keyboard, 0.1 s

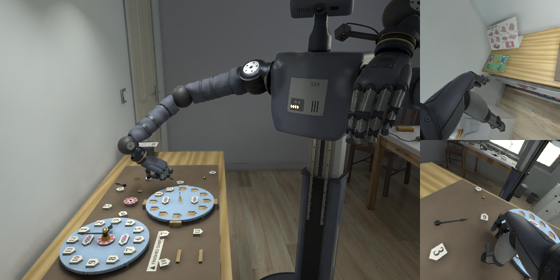R -228 545 1172, -1 95 30, 100 0 6, 19, tips 17 23 107, 17 70 108, 6 44 74, -10 40 66, -21 39 60. L 273 151 514, 0 100 0, 66 0 75, 96, tips 15 12 123, 21 -106 124, 4 -106 125, -12 -107 122, -28 -104 102. Base. Camera 607, -1 30 95, 100 2 0

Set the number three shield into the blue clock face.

R> a4 f1 w6 e7
